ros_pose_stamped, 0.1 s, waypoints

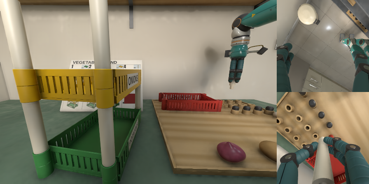R 319 -705 1026, -1 -1 -100, -25 97 -1, 11, tips 0 -17 145, 12 9 146, -12 12 146. L 234 522 1116, 0 0 -100, 0 -100 0, 126, tips 0 75 145, 12 -74 147, -12 -74 147. Base. Head -36 12. Camera 182 -55 1069, 79 -57 -21, -59 -81 0
right_pose: {position: {x: 0.3194, y: -0.7052, z: 1.0262}, orientation: {x: 0.128, y: -0.992, z: 0.005, w: 0.006}}
right_gripper: {position: 0.0111}
right_thumb: {thumb_x: 0.0000, thumb_y: -0.0173, thumb_z: 0.1447}
right_index: {index_x: 0.0115, index_y: 0.0094, index_z: 0.1456}
right_middle: {middle_x: -0.0115, middle_y: 0.0123, middle_z: 0.1460}
left_pose: {position: {x: 0.2338, y: 0.5218, z: 1.1162}, orientation: {x: -1.000, y: 0.000, z: 0.000, w: 0.000}}
left_gripper: {position: 0.1261}
left_thumb: {thumb_x: 0.0000, thumb_y: 0.0751, thumb_z: 0.1454}
left_index: {index_x: 0.0115, index_y: -0.0740, index_z: 0.1466}
left_middle: {middle_x: -0.0115, middle_y: -0.0740, middle_z: 0.1466}
base: {forward: 0.0000, left: 0.0000, turn_left: 0.000}
head: {pan: -0.628, tilt: 0.209}

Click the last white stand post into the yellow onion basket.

right_pose: {position: {x: 0.3341, y: -0.6738, z: 1.0345}, orientation: {x: 0.121, y: -0.993, z: 0.001, w: 0.006}}
right_gripper: {position: 0.0000}
right_thumb: {thumb_x: 0.0000, thumb_y: 0.0008, thumb_z: 0.1366}
right_index: {index_x: 0.0115, index_y: -0.0035, index_z: 0.1397}
right_middle: {middle_x: -0.0115, middle_y: -0.0015, middle_z: 0.1399}
left_pose: {position: {x: 0.2341, y: 0.5217, z: 1.1161}, orientation: {x: -1.000, y: 0.001, z: 0.000, w: 0.000}}
base: {forward: 0.0003, left: 0.0002, turn_left: 0.000}
